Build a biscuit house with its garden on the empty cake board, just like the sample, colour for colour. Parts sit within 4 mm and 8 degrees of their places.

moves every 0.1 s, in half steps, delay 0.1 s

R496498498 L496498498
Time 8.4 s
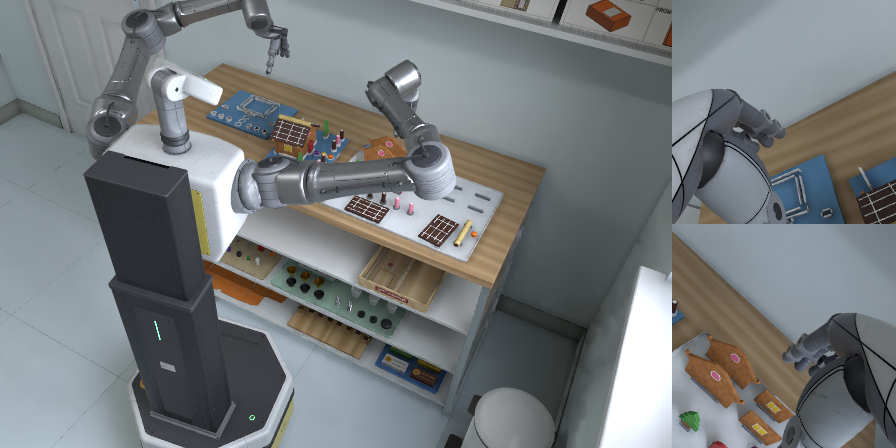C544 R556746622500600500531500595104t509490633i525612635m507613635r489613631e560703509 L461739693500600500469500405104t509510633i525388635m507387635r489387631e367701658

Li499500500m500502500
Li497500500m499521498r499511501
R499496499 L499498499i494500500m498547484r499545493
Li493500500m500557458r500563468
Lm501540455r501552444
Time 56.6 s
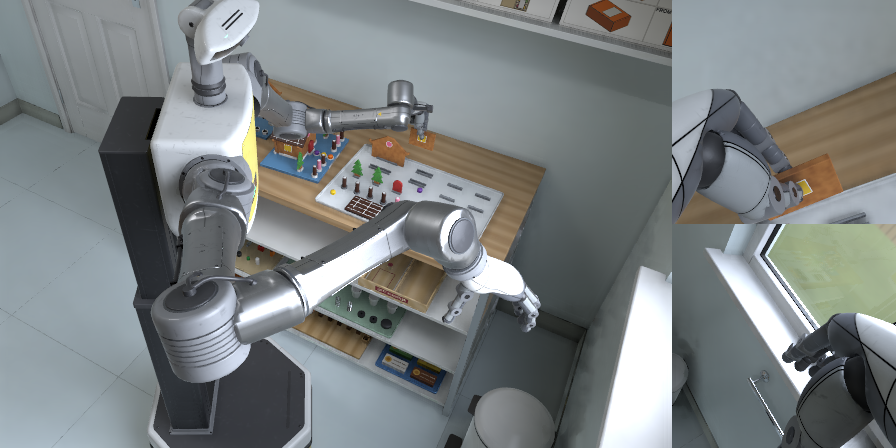C544 R569693404500600500600500503104t509490633i525612635m507613635r489613631e464649361 L579775653521598496463505407000t517460634i518442636m507452568r489454560e474754630

L409480552500470500500e450502517
L408492554501470501500
L406496555501470501500
L406500555500468503500
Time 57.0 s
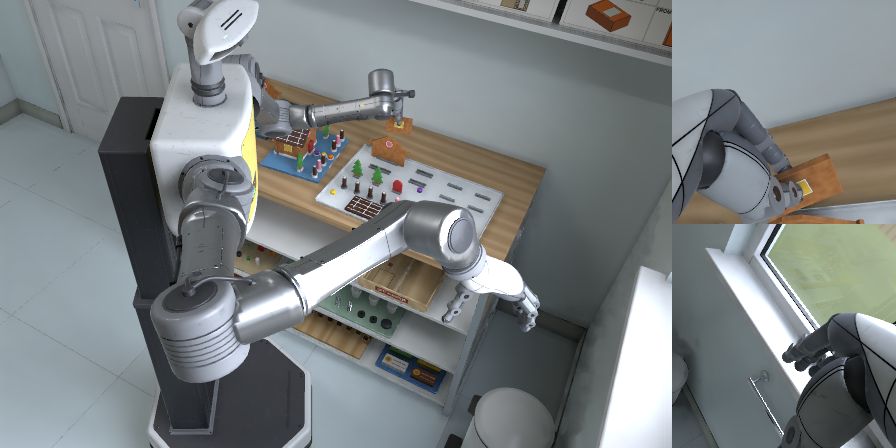C544 R569693404500600500600500503104t509490633i525612635m507613635r489613631e464650361 L560771664522597501484505401000t517460634i518442636m507451568r489453560e462754633

L405500556500468503500
L405500556501468501500e450500505
L406500555501468501500e450498505
L406498555501468501500e456500503
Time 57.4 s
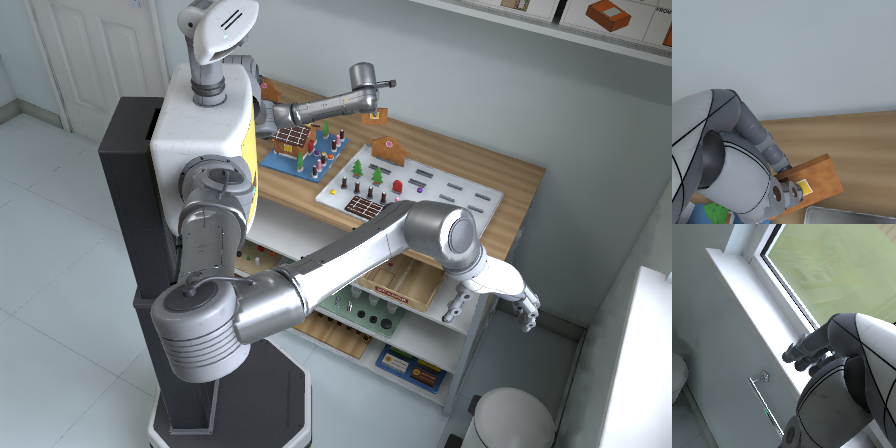C544 R569693404500600500600500503104t509490633i525612635m507613635r489613631e465650361 L539771677521597507508505400000t517460634i518442636m507451568r489453560e450756634

L406498555501468501500e458500499
L406498555501468501500e460498499
L406498555501468501500e462498500
L406500555501468501500e465498500
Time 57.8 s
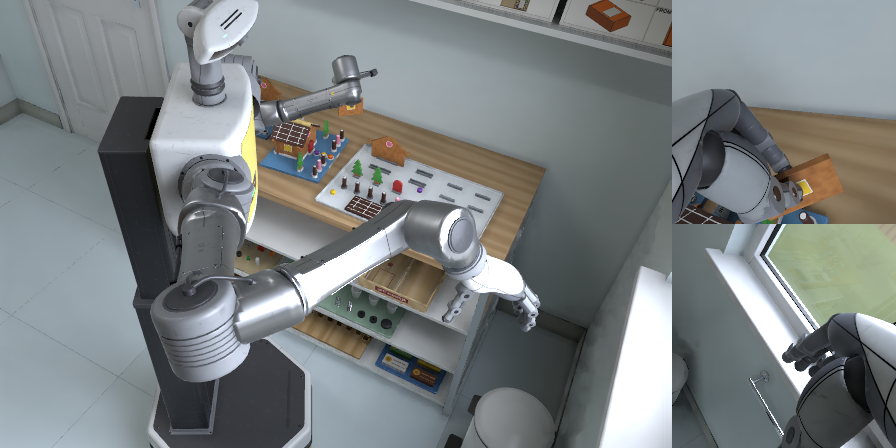C544 R569693404500600500600500503104t509490633i525612635m507613635r489613631e465650361 L520771689519597512531505405000t517460634i518442636m507451568r489453560e440756633

L406500555501468501500e467496500
L405500556500468503500e469494502
L406500555500468503500e472492502
L408500554501468501500e474492502
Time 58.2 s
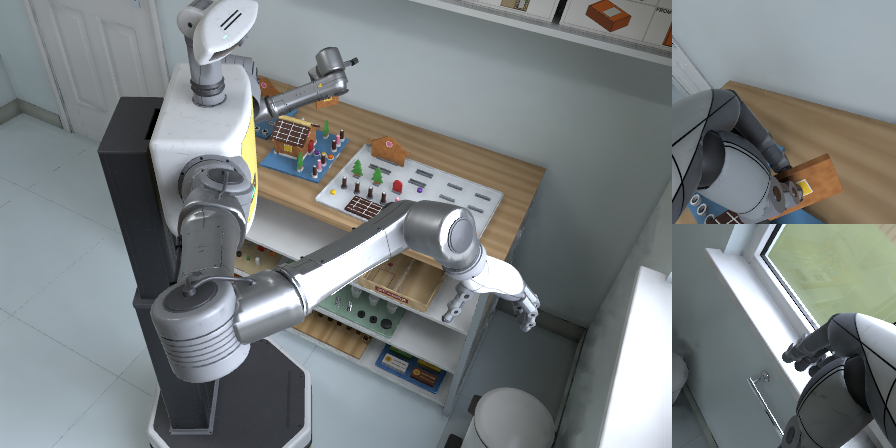C544 R569693404500600500600500503104t509490633i525612635m507613635r489613631e465650361 L499771701515598515552505415000t517460634i518442636m507451568r489453560e432755633

L406500555501468501500e476492503
L406500555501468501500e477490505
L408500554501468501500e481488506
L408502554501468501500e483488508
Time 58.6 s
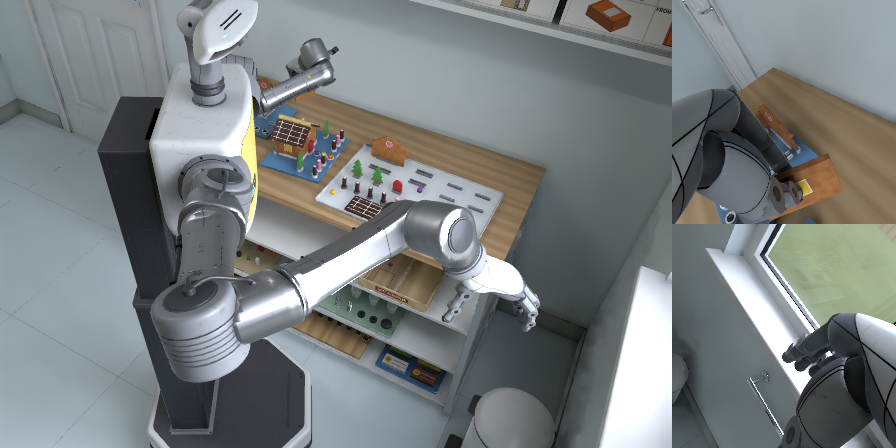C544 R569693404500600500600500503104t509490633i525612635m507613635r489613631e465650361 L479771713511598519571505429000t517460634i518442636m507451568r489453560e426753634

L409504555501470501500e485486511
L408504556501470501500e488484514
L408506554501468501500e492482515
L422516546501472501500
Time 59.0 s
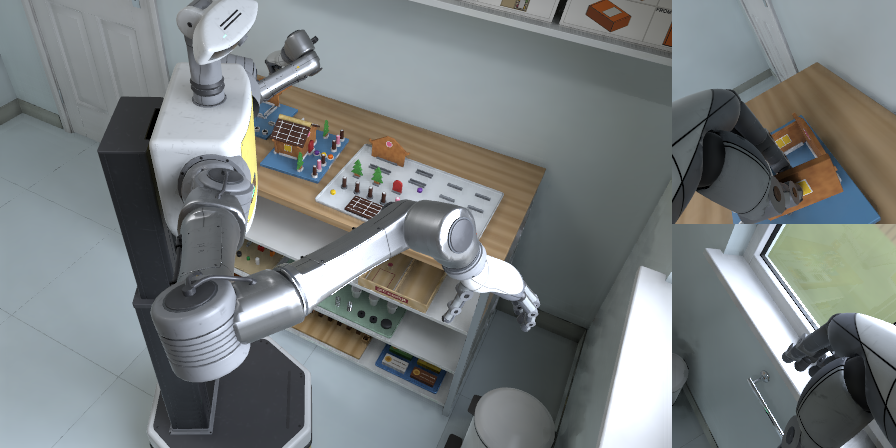C544 R569693404500600500600500503104t509490633i525612635m507613635r489613631e465650361 L460772725507598521585506447000t517460634i518442636m507451568r489453560e423750636

L439528535503480503500
L463532521503488503500
L483526508
L496514501
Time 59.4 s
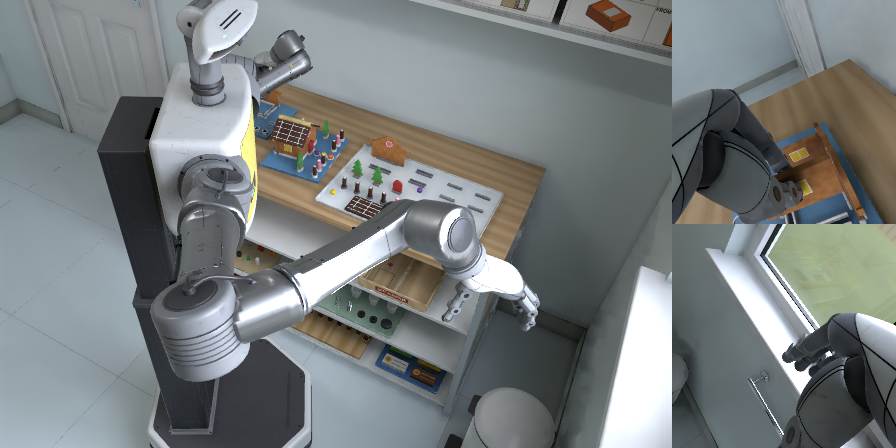C544 R569693404500600500600500503104t509490633i525612635m507613635r489613631e465650361 L449778732503598522591507459000t517460634i518442636m507451568r489453560e423748638

hold
hold
L499528499501500499500
L497558497504500499500
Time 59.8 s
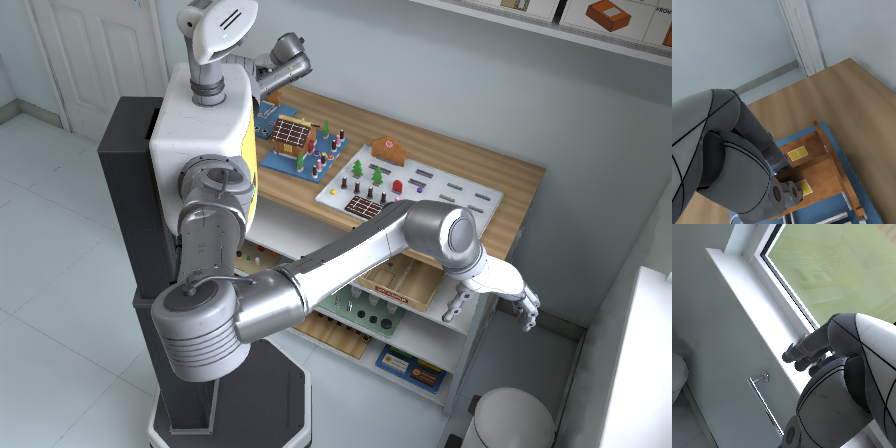C544 R569693404500600500600500503104t509490633i525612635m507613635r489613631e465650361 L448780732502597522591507459000t517460634i518442636m507451568r489453560e423749637

L497570497
L499566499e506512489
L500552503
L500536503
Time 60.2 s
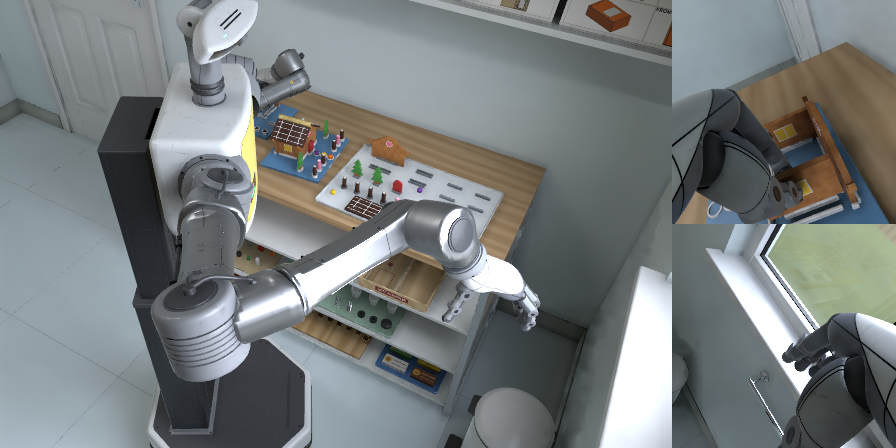C544 R569693404500600500600500503104t509490633i525612635m507613635r489613631e465650361 L448794732502597524591508459000t517460634i518442636m507451568r489453560e424752634

L500522500
L499514499
hold
hold
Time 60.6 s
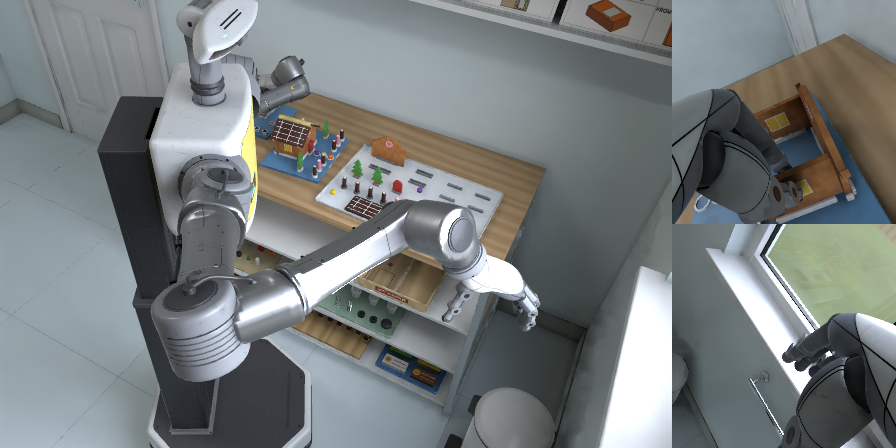C544 R569693404500600500600500503104t509490633i525612635m507613635r489613631e465650361 L449799732503597524591508459000t517460634i518442636m507451568r489453560e426753634

hold
L499504499t501495498i501506498
L499508499t500499500i500501500
Lt500501500i500499500
hold
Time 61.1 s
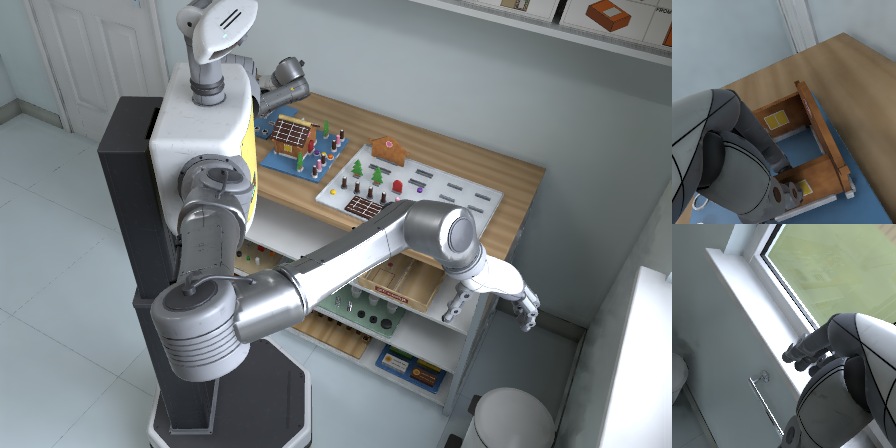C544 R569693404500600500600500503104t509490633i525612635m507613635r489613631e465650361 L449800732503597524591508459000t517461634i518441636m507451568r489453560e426754633

Lt500501500i500499500
Li500499500
Lt499505500i499494500m500500501r500500501
Lt499508500i499490500m500499504r500502505
Lt500501500i499496500m500502507r500503507
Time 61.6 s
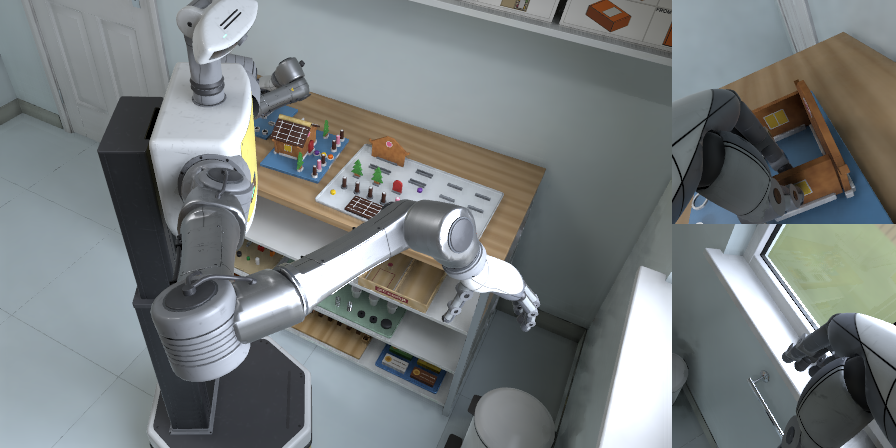C544 R569693404500600500600500503104t509490633i525612635m507613635r489613631e465650361 L449801732503597524591508459002t516463634i518438636m507451568r489453560e426754633

Lt500501500i499499500m500501504r500503507
Lt499503500i499498500m500503505r500501506
Lt499508500i500493500m500502504
Li500493500m500501504
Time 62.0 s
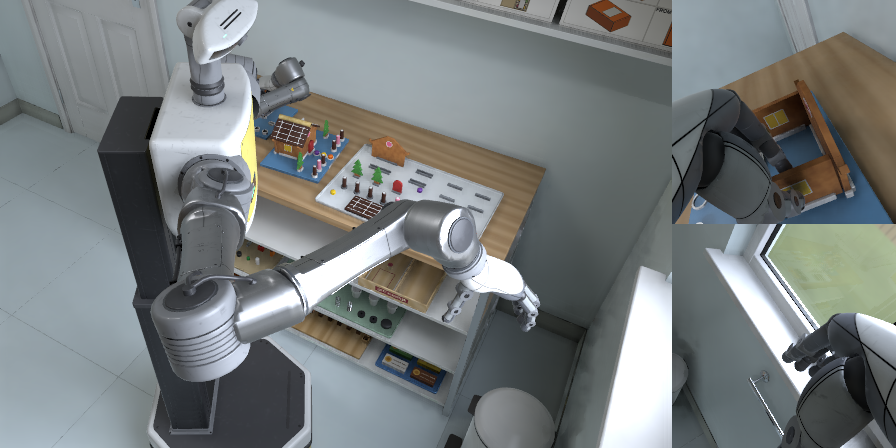C544 R569693404500600500600500503104t509490633i525612635m507613635r489613631e465650361 L449801732503597524591508459008t516467634i516433636m507453574r489457569e426754633

Lt500503500m500500502r500500501
Lm500499502
hold
hold
L497482500m499499501
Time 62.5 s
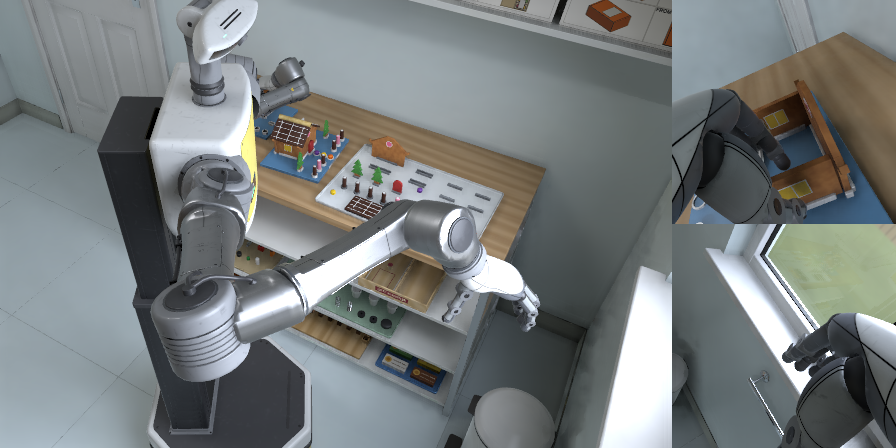C544 R569693404500600500600500503104t509490633i525612635m507613635r489613631e465650361 L449801732503597524591508459017t515473634i517425636m507454579r489457571e426754633

L499462499
L504438496499502499500
L512422489499506499500e481486509
L529436473500518500500
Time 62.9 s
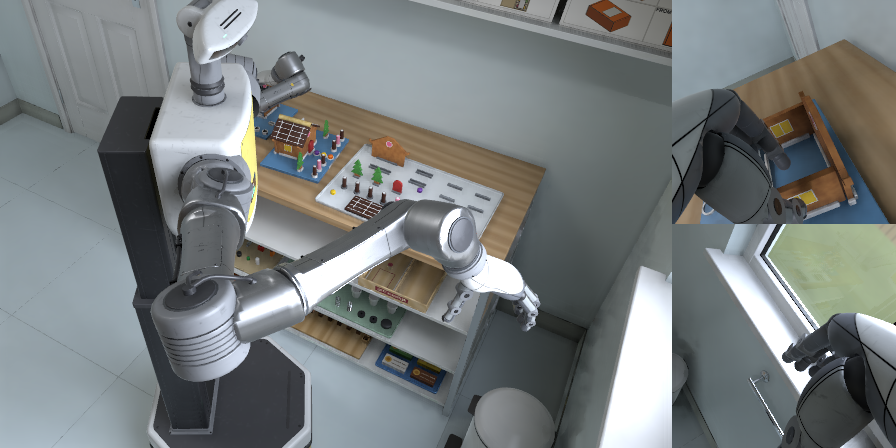C544 R569693404500600500600500503104t509490633i525612635m507613635r489613631e465650361 L449793732503597524591507459018t515473634i517425636m506453580r489457571e425753634

L550464456500530500500
L564484445497536500500
L568492441497538500500
L568496441499538499500e481510480
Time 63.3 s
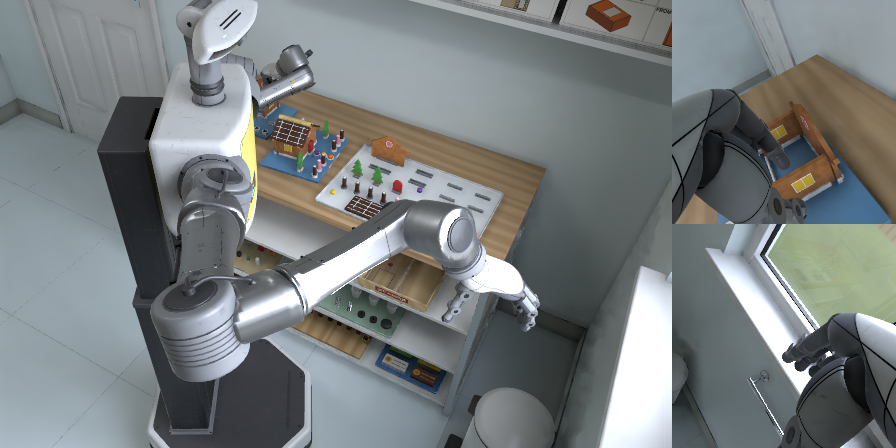C544 R569693404500600500600500503104t509490633i525612635m507613635r489613631e465650361 L459784724508597522581507442018t515473634i517425636m506453580r489457571e420753631

L568496441499538499500e482508484
L568494441497538497500e488506487
L571494441497540497500e490506490
L571494441499540499500e493504493
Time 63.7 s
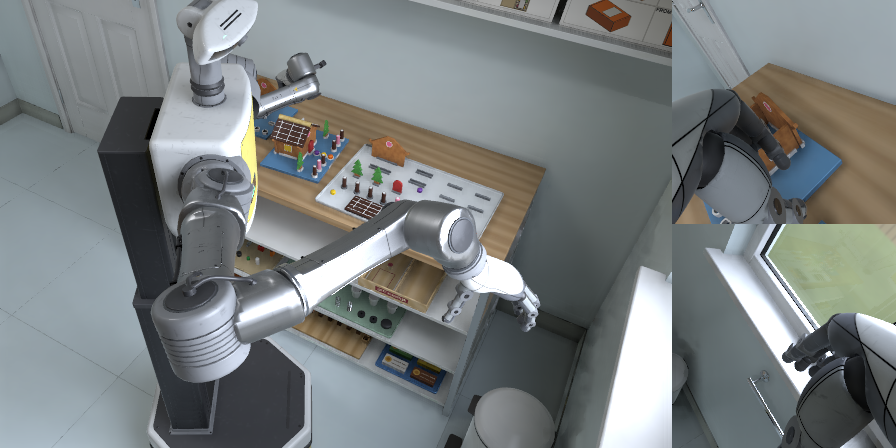C544 R569693404500600500600500503104t509490633i525612635m507613635r489613631e465650361 L475783711514597519562506422018t515473634i517425636m506453580r489457571e416755628

L570496443497540500500e496502496
L570496443496540498500e499500499
L570496443497538497500e501500501
L568496441499538499500e504500502
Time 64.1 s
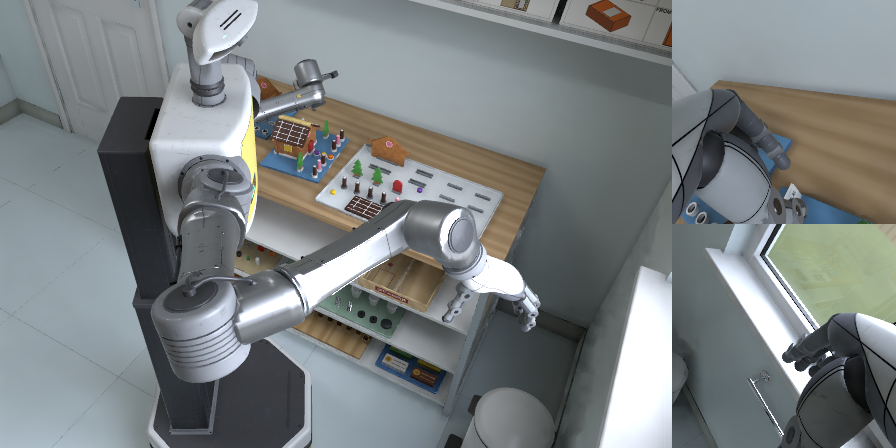C544 R569693404500600500600500503104t509490633i525612635m507613635r489613631e465650361 L491781698518597513536505407018t515473634i517425636m506453580r489457571e415756627

L571496441499540499500e507498504
L571498441497540500500e511496509
L570500443497540500500e515496510
L571498444497540497500e517496512
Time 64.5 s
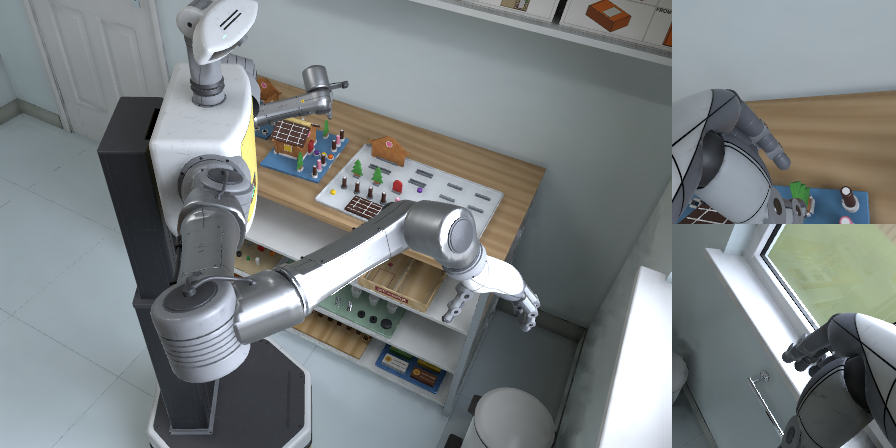C544 R569693404500600500600500503104t509490633i525612635m507613635r489613631e465650361 L506781686521598507509505401018t515473634i517425636m506453580r489457571e417756628

L573498443497540497500e521496513
L571498441497538500500e526496516
L571498441497538500500
L573498443499540499500
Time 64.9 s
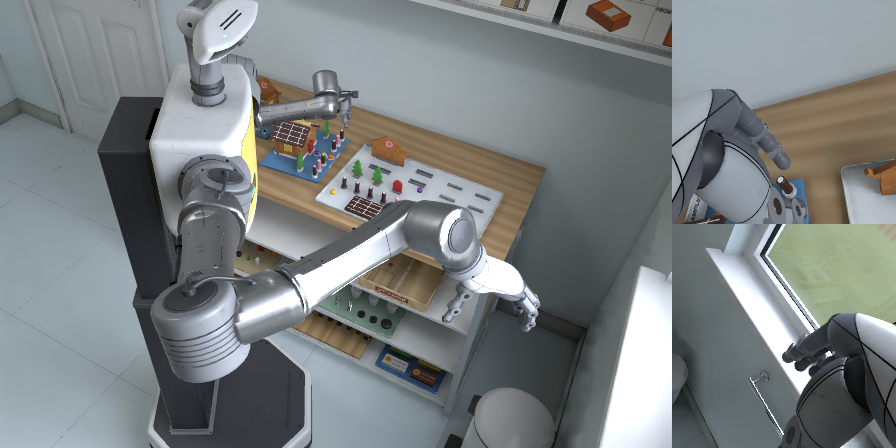C544 R569693404500600500600500503104t509490633i525612635m507613635r489613631e465650361 L522781673521598499480504402018t515473634i517425636m506453580r489457571e422755631

L573498443499540499500
L570498443497540500500
L570498443497540500500
L573500443497538500500e547488521
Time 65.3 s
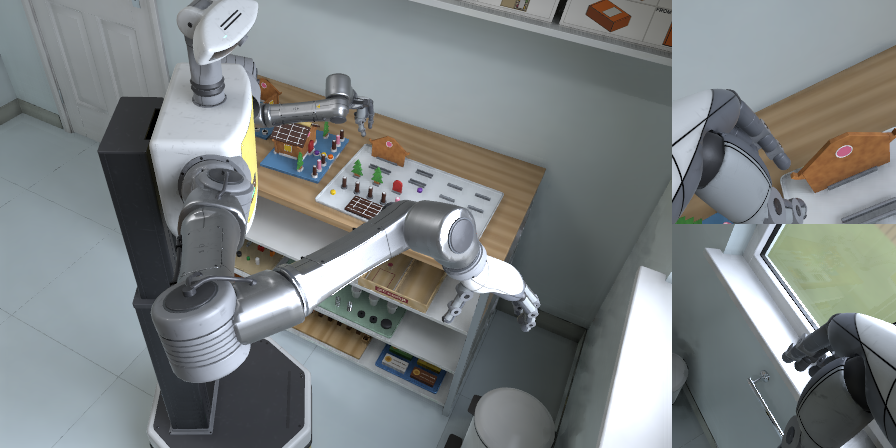C544 R569693404500600500600500503104t509490633i525612635m507613635r489613631e465650361 L538781660519598493453503412018t515473634i517425636m506453580r489457571e429754634

L573504443499538499500
L573514443499540499500
L573524443497540500500
L573530443497538500500
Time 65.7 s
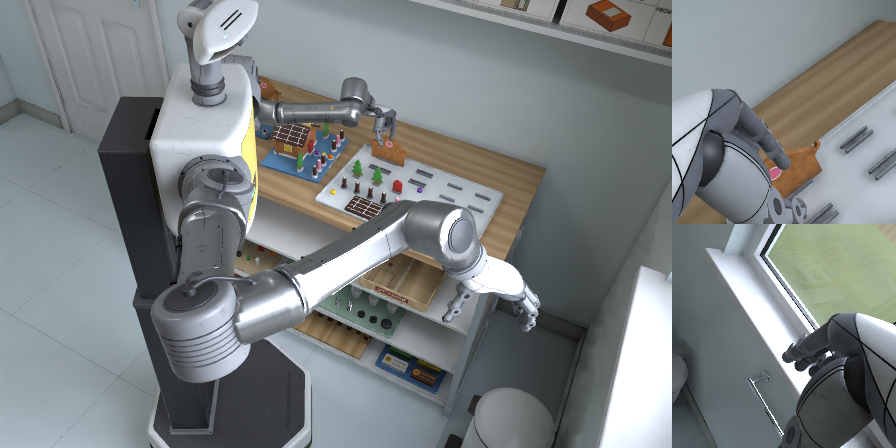C544 R569693404500600500600500503104t509490633i525612635m507613635r489613631e465650361 L554782648516598487429502429018t515473634i517425636m506453580r489457571e440752638

L571532441499538499500
L571532441499538499500
L571534444499538499500
L564540451499534499500
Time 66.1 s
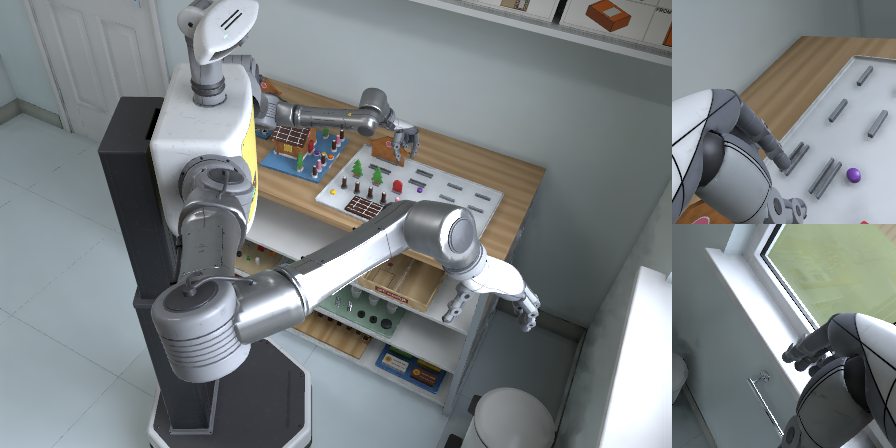C544 R569693404500600500600500503104t509490633i525612635m507613635r489613631e465650361 L569789635510598482412500452018t515473634i517425636m506453580r489457571e454751638

L551544458500528500500
L533538471500518500500
L516526485499510499500
L506514495
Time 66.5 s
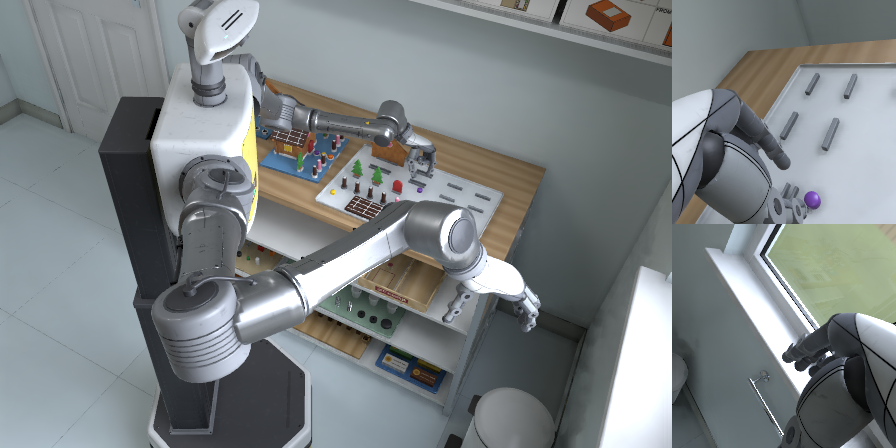C544 R570693404500600500600500503104t509490633i525612635m507613635r489613631e464650361 L581798626505598481404499471018t515473634i517425636m506453580r489457571e465751636

hold
hold
hold
L497520500
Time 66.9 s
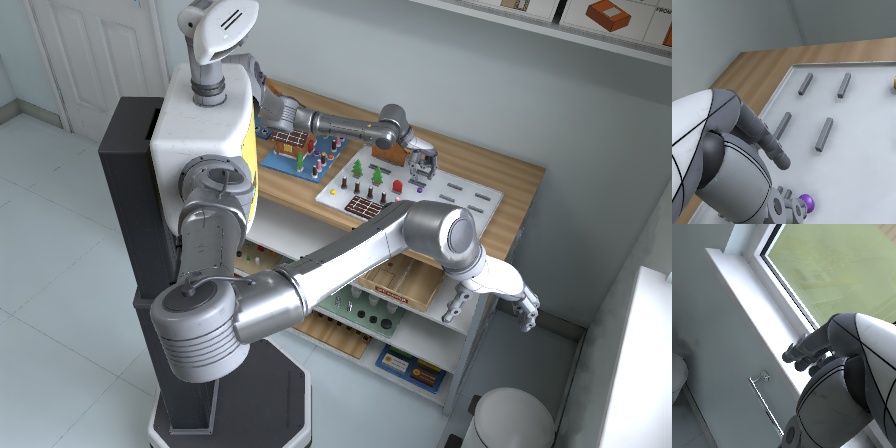C544 R569693404500600500600500503104t509490633i525612635m507613635r489613631e464650361 L582800625506598480404500473018t515473634i517425636m506453580r489457571e466752635

L497538500
L497544500501502499500
L497538500
L496528501
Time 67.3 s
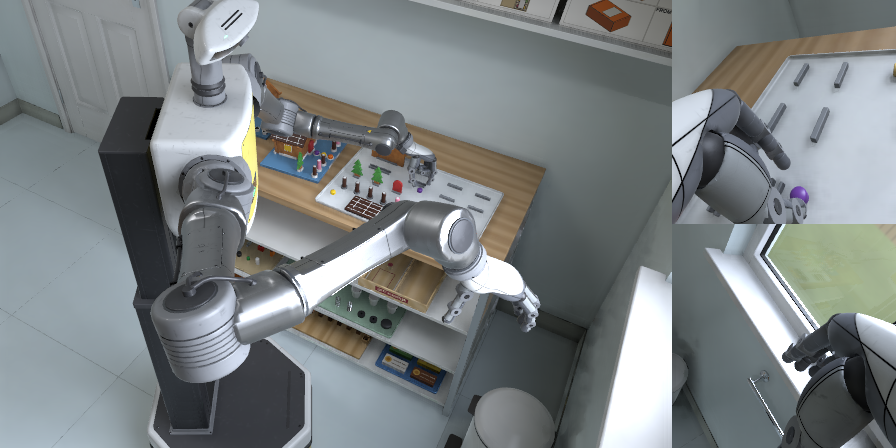C544 R569693404500600500600500503104t509490633i525612635m507613635r489613631e464650361 L582807625505598480404500473018t515473634i517425636m506453580r489457571e466754633

L497518500
L497510500
hold
hold
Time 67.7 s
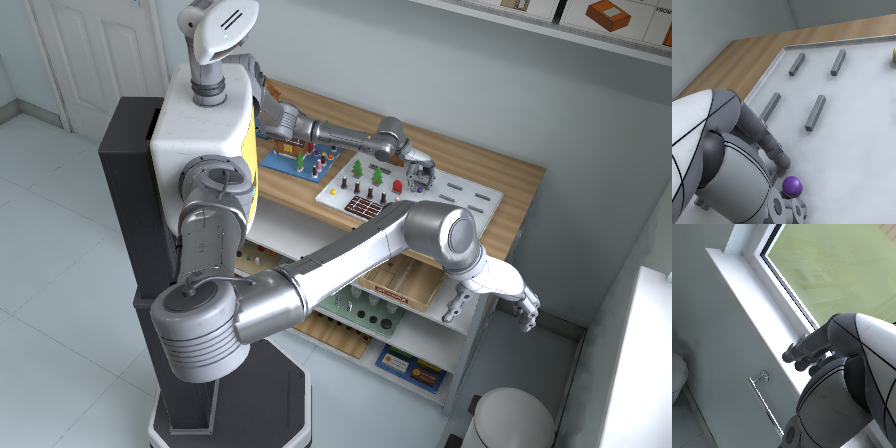C544 R569693404500600500600500503104t509490633i525612635m507613635r489613631e464650361 L581811625506598480404501474018t515473634i517425636m506453580r489457571e466755631

hold
Lt500499500i499503499
Lt501495500i500507499
Li500506500
hold
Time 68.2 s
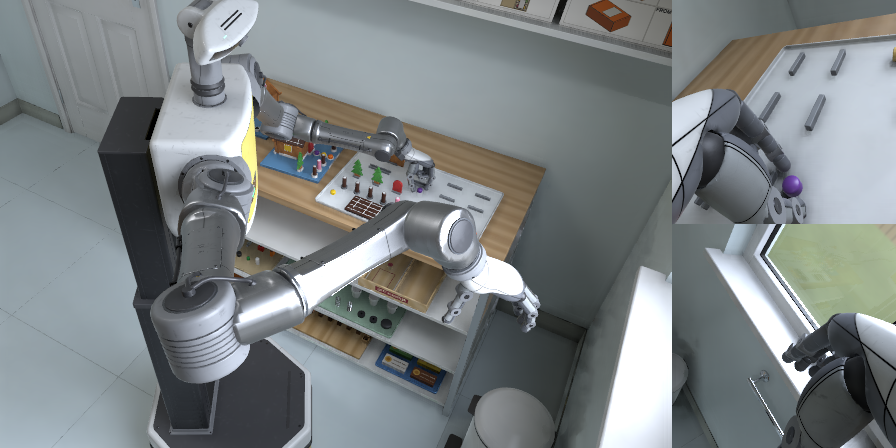C544 R569693403500600500600500503104t509490633i525612635m507613635r489613631e465650361 L581811625506598480404500474014t515471634i517429635m506453580r489457571e466755631

Lt501496500i500504500
Lt501496500i501506500
Lt501495500
L500502500t501495500i500505500
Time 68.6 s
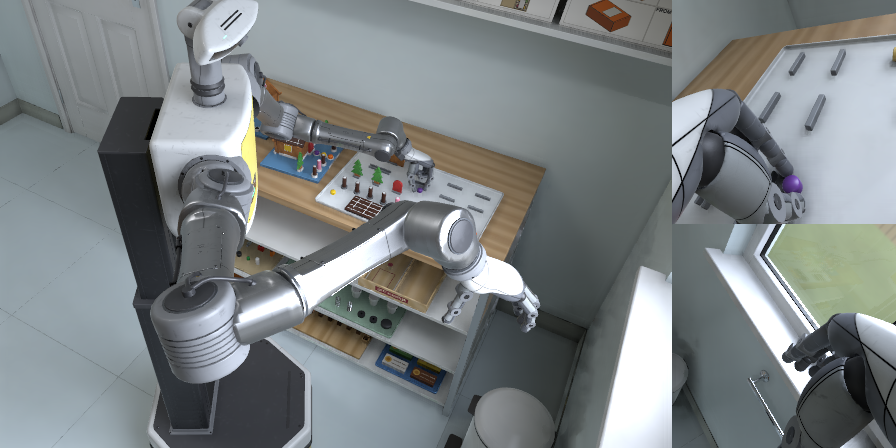C544 R569693403500600500600500503104t509490633i525612635m507613635r489613631e465650361 L581811625506598481404500474008t515468634i517435636m506453580r489457571e466755631

Lt501494500i500506500
Lt500496499i500504499
Lt501491497i502508497m500500498r500500498
Lt501487496i502511495m501500496r500500497
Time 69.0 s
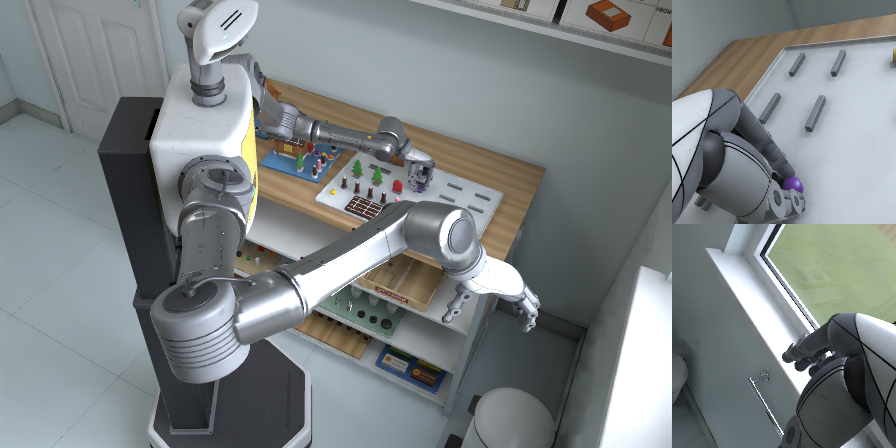C544 R569693403500600500600500503104t509490633i525612635m507613635r489613631e465650361 L582811625506598481404500474006t516467635i517438636m506453580r489457571e466755631

L497500500t501487496r500500497
L497490500t501487496i501511496m500500497r500500497
L499478501t501489497i502510497m500500497r500500497
L499468501t500493498i501507498m500500497r500500497
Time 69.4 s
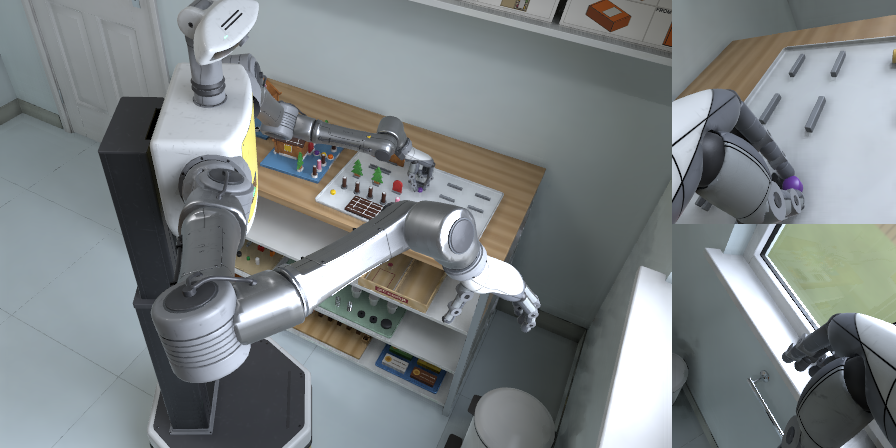C544 R569693404500600500600500503104t509490633i525612635m507613635r489613631e465650361 L581810625506598481404500474004t516466634i517438635m507453576r489457567e466755632

L497466500t500494499i501506499m500500497r500499497
L497478500t500494499m500500497
Lt500494499r500499499
Lt500493499
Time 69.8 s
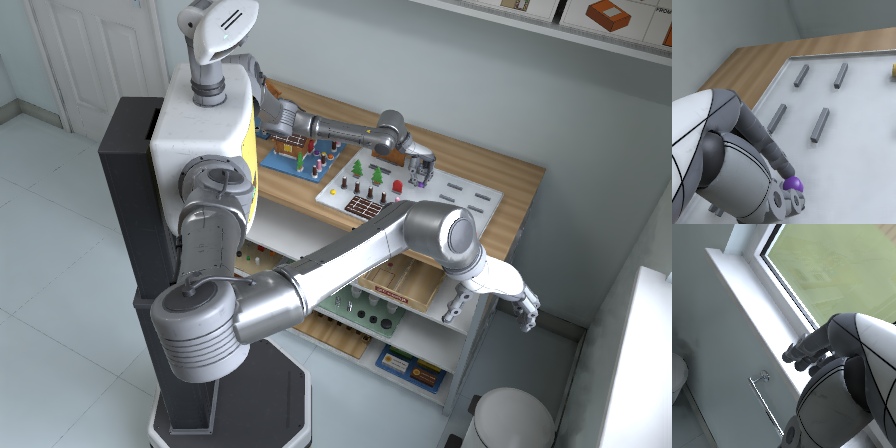C544 R569693403500600500600500503104t509490633i525612635m507613635r489613631e464650361 L581805625506598481404501474005t516466635i517437636m507452572r489456564e465753633

L499498501
Lt500493498i501506498m500500501
hold
hold
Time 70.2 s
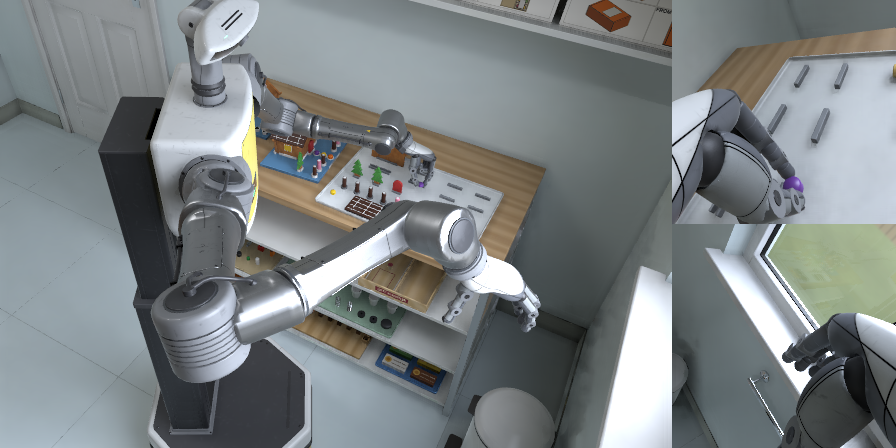C544 R569693404500600500600500503104t509490633i525612635m507613635r489613631e464650361 L581805625506598480404500474005t516466635i517437636m507452572r489455563e465753634

hold
hold
L493470504500498500500t500494499r500500501
L483444511500494500500t500494499
L455442525500484500500t500493498i501507497
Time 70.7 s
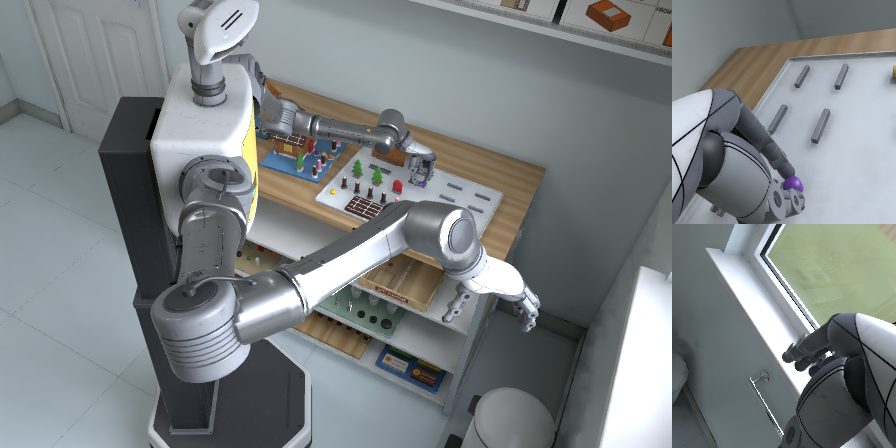C544 R569693404500600500600500503104t509490633i525612635m507613635r489613631e464650361 L581803626506598481404501473005t516466635i517437636m507452572r489455564e465753634

L428450543499474501500t500491497i501508497m500500499r500499499e436490522
L412460552499468501500t500490497i501509497m500500498r500499498e420494517
L408468556500464500500t500489497i501510497m500500497r500499498e418498509
L406474558500464500500t500488497i501511496r500499498
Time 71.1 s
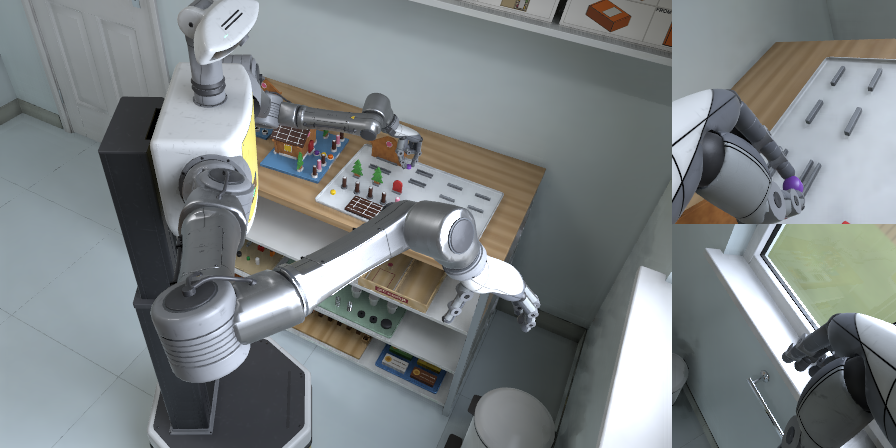C544 R569693404500600500600500503104t509490633i525612635m507613635r489613631e464650361 L568792634509598482410500457005t516466634i517438636m507452572r489455563e451751639

L405476556499464501500t500487497i502513496m500499498r500499498
L405476556499464501500t500487497m500499498
L405476556501462501500t500487496
L403478558501462501500t500487496
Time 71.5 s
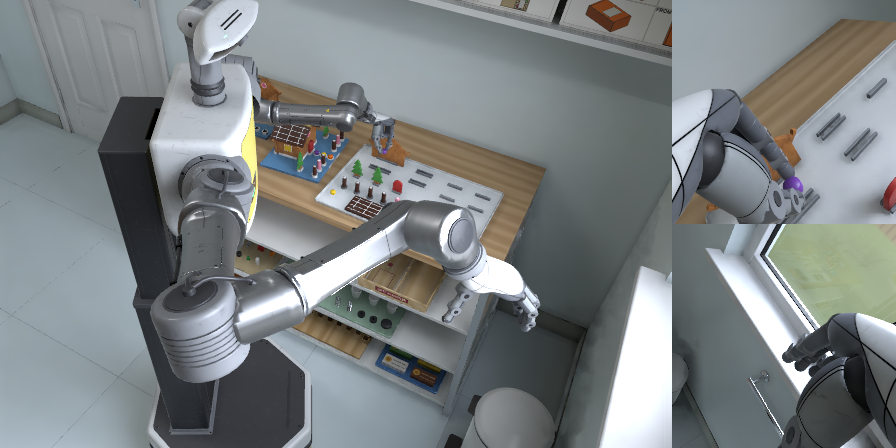C544 R569693404500600500600500503104t509490633i525612635m507613635r489613631e465650361 L548786646515598484425500434005t516466635i517438636m507451569r489453561e433750638

L403478558500464503500t500487496
L403478558500464503500t500487496
L403476558501462501500t500487496e437488485
L403476558500462500500t500488496
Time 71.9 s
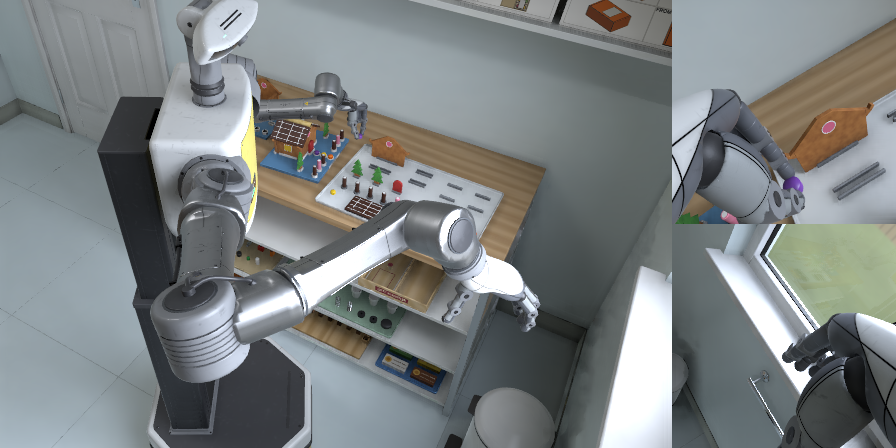C544 R569693404500600500600500503104t509490633i525612635m507613635r489613631e465650361 L527781659518598489446500416005t516466635i517438636m507451568r489453561e417749635

L405478556499464501500t500488496
L405478556500462503500t500488496
L403480558501462501500t500487497
L403486558501462501500t500487497e455490482
